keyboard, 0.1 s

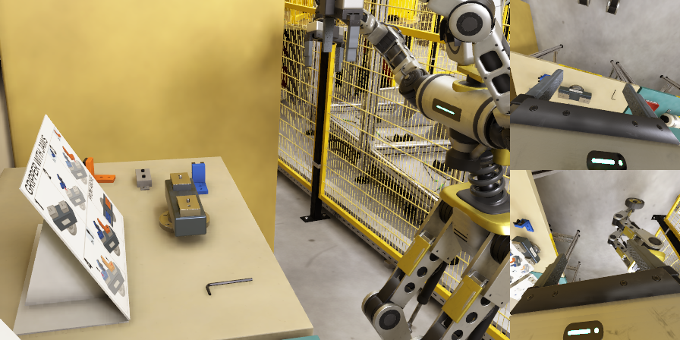R 215 319 1733, -3 94 -34, 81 22 54, 110. L 188 200 1266, 0 100 0, 29 0 -96, 110. Base. Camera 611, 1 36 93, 100 -3 0

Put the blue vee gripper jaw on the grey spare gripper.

R> a1 f14 s9 k1 e2 l2
